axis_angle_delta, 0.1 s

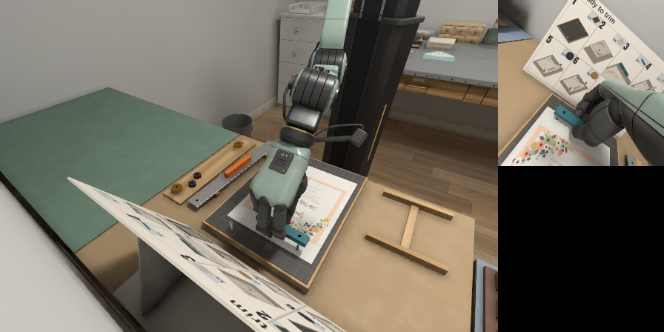R 570 482 73, 1 1 -100, 88 48 1, 14, tips 20 40 148, 31 73 150, 9 73 149, -13 51 68. Base. Camera 749 751 476, -31 -72 -62, -91 41 -4

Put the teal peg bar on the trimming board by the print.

position: 0.0 0.2 -0.3; rotation: -0.20 0.77 0.61 1.0; gripper: 0.0; thumb: 0.3 2.3 -0.8; index: -0.2 -1.1 -0.4; middle: -0.1 -1.2 -0.5; ring: 0.0 0.0 0.0
base: 0.0 0.0 0.0
